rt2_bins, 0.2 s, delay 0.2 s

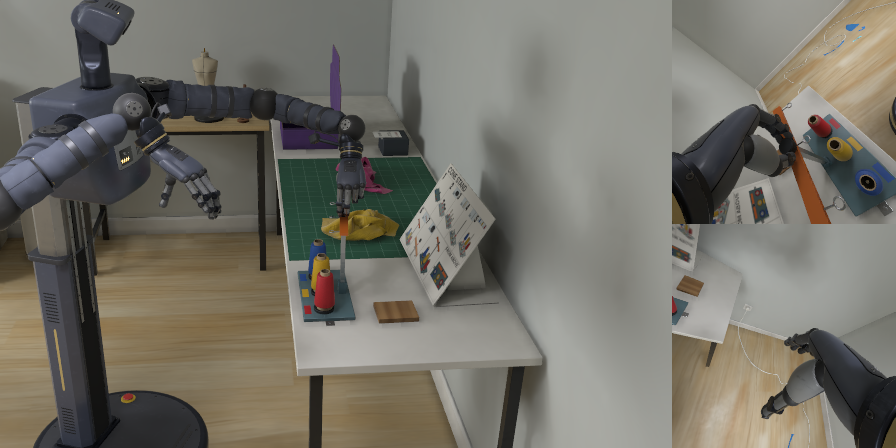R 439 -320 1248, 0 0 -100, 100 0 0, 96, tips 15 -12 123, 21 106 124, 4 106 125, -13 107 122, -28 104 102. L 637 199 1049, 0 0 -100, -24 97 0, 19, tips 15 -30 124, 24 -63 125, 6 -65 125, -10 -42 56, -22 -42 51. Base. Camera 1103 -1666 1903, -23 88 -42, 96 26 2

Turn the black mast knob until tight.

0 128 128 128 128 128 128 0 128 128 128 128 128 128 128 128 128 128 128 128 128 128 128 128 128 129 128 129 142 193 128 133 128 128 125 128 128 124 128 128 128 128 128 128 128 128 128 128
